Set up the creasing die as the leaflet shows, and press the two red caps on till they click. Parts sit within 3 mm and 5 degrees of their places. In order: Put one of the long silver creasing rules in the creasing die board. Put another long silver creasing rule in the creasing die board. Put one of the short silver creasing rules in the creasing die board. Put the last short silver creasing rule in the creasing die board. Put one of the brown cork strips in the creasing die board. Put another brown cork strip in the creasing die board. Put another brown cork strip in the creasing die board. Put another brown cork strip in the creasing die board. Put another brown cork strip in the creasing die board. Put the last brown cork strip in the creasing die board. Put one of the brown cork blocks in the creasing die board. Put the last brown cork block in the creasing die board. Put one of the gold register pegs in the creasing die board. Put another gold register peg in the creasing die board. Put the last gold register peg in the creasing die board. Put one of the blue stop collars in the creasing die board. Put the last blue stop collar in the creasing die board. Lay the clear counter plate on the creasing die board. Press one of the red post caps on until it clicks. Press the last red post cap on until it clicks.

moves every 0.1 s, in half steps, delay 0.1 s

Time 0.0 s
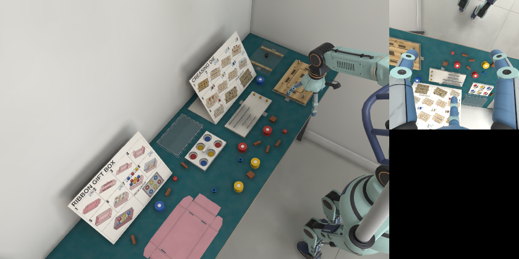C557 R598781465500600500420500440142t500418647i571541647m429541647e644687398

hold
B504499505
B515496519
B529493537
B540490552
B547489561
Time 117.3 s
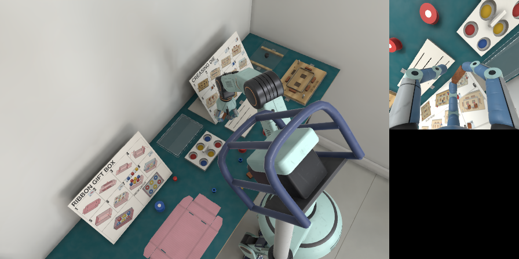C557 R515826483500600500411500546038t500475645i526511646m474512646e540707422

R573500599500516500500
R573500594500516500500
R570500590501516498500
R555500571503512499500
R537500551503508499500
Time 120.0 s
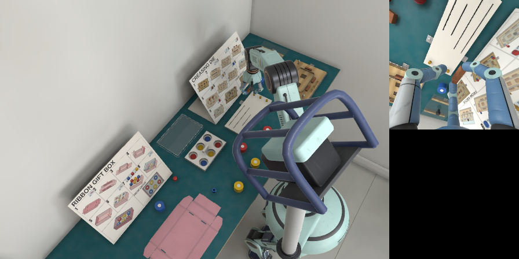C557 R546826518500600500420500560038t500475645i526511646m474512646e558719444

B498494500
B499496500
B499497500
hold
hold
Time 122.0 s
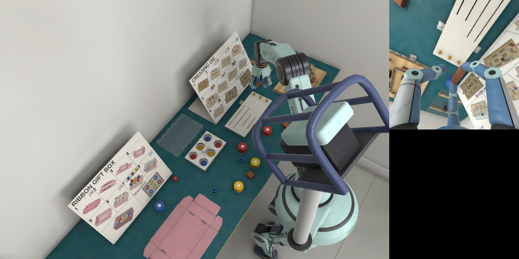C557 R558827527500600500420500560038t500475645i526511646m474512646e570719453

B498496500
B499497500
hold
hold
B500499500
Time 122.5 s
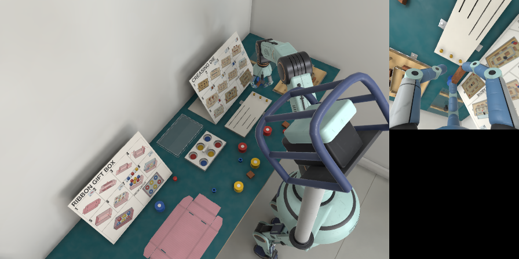C557 R559827528500600500420500560038t500475645i526511646m474512646e571719453

B499497500
B498495500
R502500501 B498493500
B498492500
B497491500
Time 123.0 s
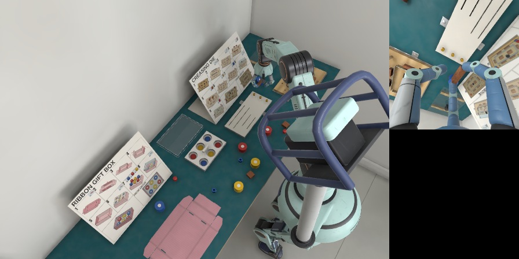C557 R561826529501600500420500560038t500475645i526511646m474512646e573719455

B497491500
B497491500
B497490499
B497490499
B497491500
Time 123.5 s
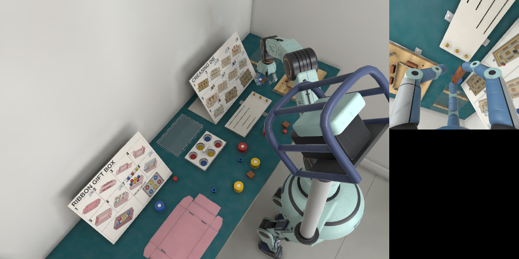C557 R566826533501600500420500560038t500475645i526511646m474512646e578719458

B497492501
B498492500
B498493500
B498494500
B499496500
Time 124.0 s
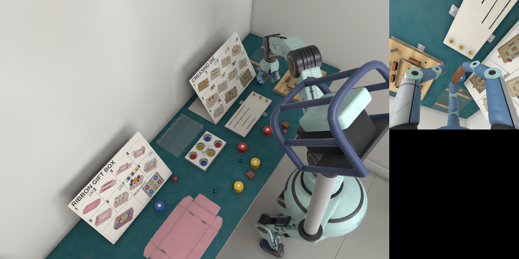C557 R569827535501600500420500560038t500475645i526511646m474512646e581719461

B500498500
hold
B499499500
B499498500
B499496500
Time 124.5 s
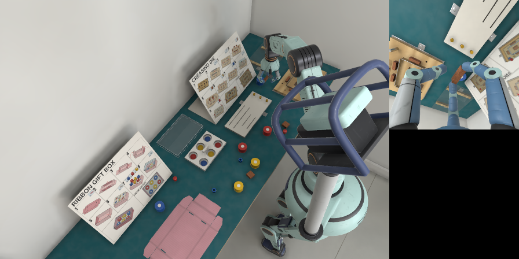C557 R570826535501600500420500560038t500475645i526511646m474512646e582719462

B499494500
B498493500
B497492500
B497492500
B497491500
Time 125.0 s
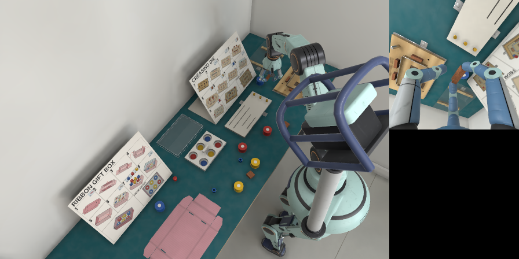C557 R573826538500600500420500560038t500475645i526511646m474512646e585719464

B497490500
B497490500
B497491500
B497491500
B498492499
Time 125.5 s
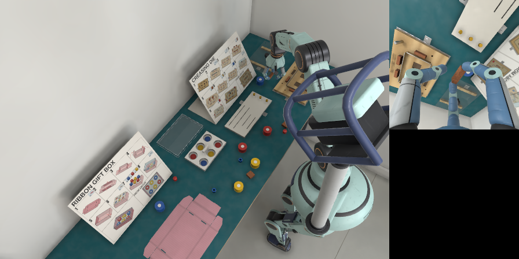C557 R577826541501600500420500560038t500475645i526511646m474512646e589719467

B498492499
B498493500
B498495501
B499496500
hold
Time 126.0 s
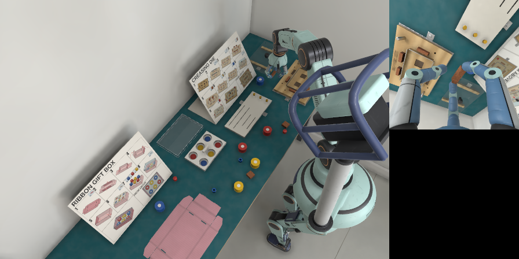C557 R580826543500600500420500560038t500475645i526511646m474512646e592719469

hold
B499499500
B499497500
B499496500
B498495500
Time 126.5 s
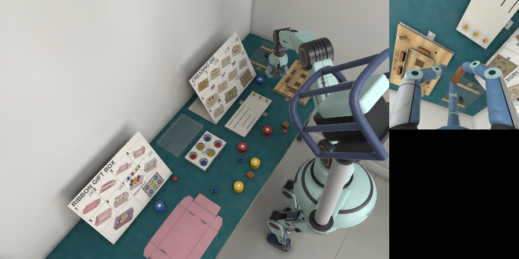C557 R581826544500600500420500560038t500475645i526511646m474512646e593719470

B498493500
B498492500
B497491500
B497491500
B497491500
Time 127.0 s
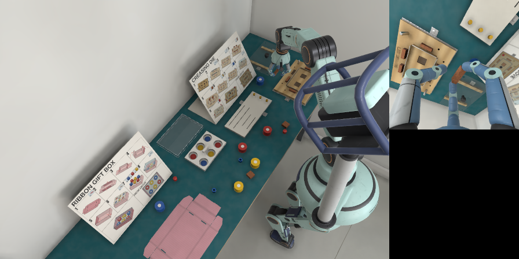C557 R585826547501600500420500560038t500475645i526511646m474512646e597719473

B497490500
B497490500
B497491500
B497492500
B498493500
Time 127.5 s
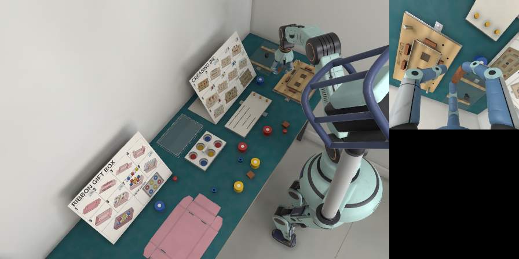C557 R589826550501600500420500560038t500475645i526511646m474512646e601719476

B498494500
B499495500
B499496500
hold
B500499500
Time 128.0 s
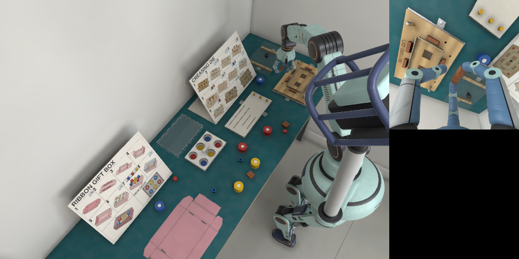C557 R591826551500600500420500560038t500475645i526511646m474512646e603719477

B500499500
B499497500
B498495500
B498494500
B498493500
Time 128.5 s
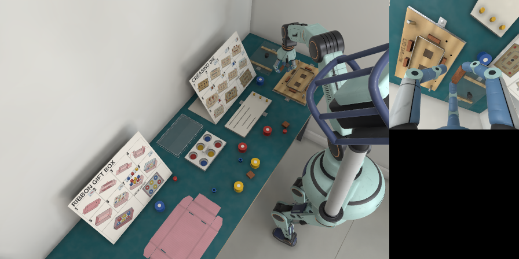C557 R593826552500600500420500560038t500475645i526511646m474512646e605719478

B498492500
B497491500
B497491500
B497491500
B497490500
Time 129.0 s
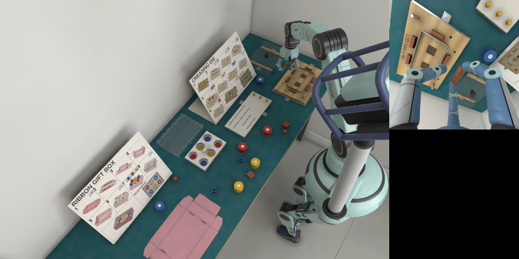C557 R597826555500600500420500560038t500475645i526511646m474512646e609719481

B497490500
B497491500
B497492500
B498493500
B499494500
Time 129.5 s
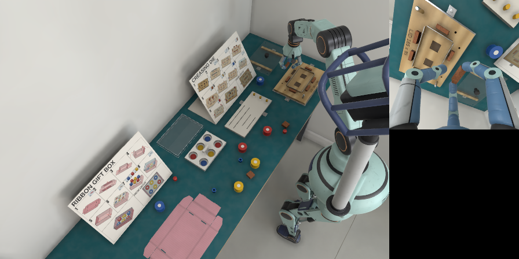C557 R601826558500600500420500560038t500475645i526511646m474512646e613719484

B499495500
B499497500
hold
B499499500
B499498500
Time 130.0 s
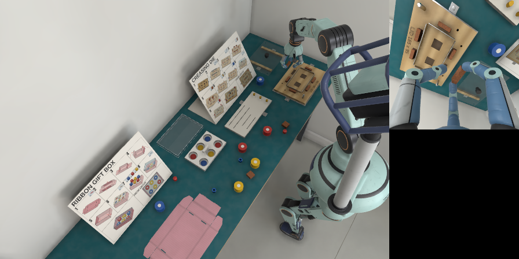C557 R602826559501600500420500560038t500475645i526511646m474512646e614719485

B499497500
B499495500
B498494500
B498493500
B498492500
